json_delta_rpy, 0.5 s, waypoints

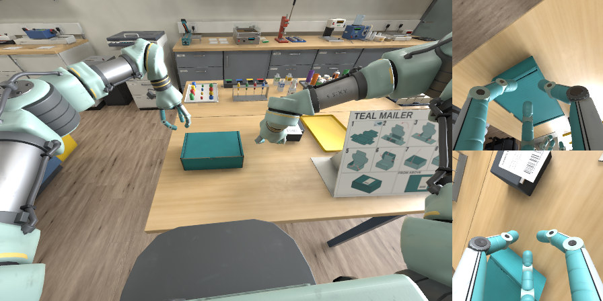R 544 -222 115, 53 -17 -83, -83 11 -55, 34, tips 0 -25 147, 22 13 147, -22 12 146. L 622 123 150, -1 -17 -98, 100 -4 0, 39, tips 0 28 147, 24 -14 146, -24 -14 147. Base. Head -6 46. Camera 107 -8 511, 69 -7 -72, -10 -100 0

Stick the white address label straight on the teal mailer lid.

{"right": {"position": {"x": 26.8, "y": -138.7, "z": -42.5}, "rotation": {"roll": -2.8, "pitch": -11.2, "yaw": -1.8}, "thumb": {"thumb_x": 0.0, "thumb_y": -0.2, "thumb_z": 0.1}, "index": {"index_x": 0.3, "index_y": 0.3, "index_z": 0.1}, "middle": {"middle_x": -0.3, "middle_y": 0.1, "middle_z": 0.1}}, "left": {"position": {"x": -0.2, "y": -0.9, "z": 0.1}, "grip": 0.28, "thumb": {"thumb_x": 0.0, "thumb_y": 0.0, "thumb_z": 0.4}, "index": {"index_x": 0.3, "index_y": -0.3, "index_z": 0.1}, "middle": {"middle_x": -0.3, "middle_y": -0.2, "middle_z": 0.1}}}
